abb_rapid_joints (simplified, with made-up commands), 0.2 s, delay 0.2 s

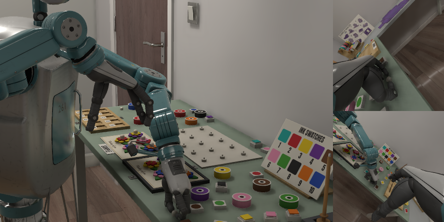R joints 110 98 -70 136 -76 75 -168, 361 -324 263, 0 0 -100, 86 50 0, 96, tips 15 -12 123, 21 106 124, 4 106 125. L joints 78 -11 -92 67 54 -50 26, 471 -209 -4, 0 0 -100, -50 87 0, 12, tips 17 -27 107, 17 -66 108, 6 -43 74. Torso joints 243. Base. Camera 562 -1302 564, -10 96 -27, 99 10 0
T_ROB_R: MoveAbsJ [110.3,97.5,-70.0,136.1,-76.1,74.7,-168.2], v10, fine, tool0;
T_ROB_R: g_MoveTo 96.0;
T_ROB_R: Set_thumb [15.0,-12.0,123.1];
T_ROB_R: Set_index [21.2,105.6,124.3];
T_ROB_R: Set_middle [4.0,106.3,125.3];
T_ROB_L: MoveAbsJ [78.4,-11.0,-91.6,67.0,53.5,-49.9,25.7], v10, fine, tool0;
T_ROB_L: g_MoveTo 12.3;
T_ROB_L: Set_thumb [17.1,-27.5,106.6];
T_ROB_L: Set_index [17.3,-66.3,107.9];
T_ROB_L: Set_middle [6.5,-43.4,73.9];
Set_torso [242.8];
Set_base [0.0,0.0,0.0];

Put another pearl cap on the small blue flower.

T_ROB_L: g_MoveTo 3.6;
T_ROB_L: Set_thumb [18.1,-32.0,106.6];
T_ROB_L: Set_index [18.0,-57.7,107.9];
T_ROB_L: Set_middle [6.5,-43.5,73.5];
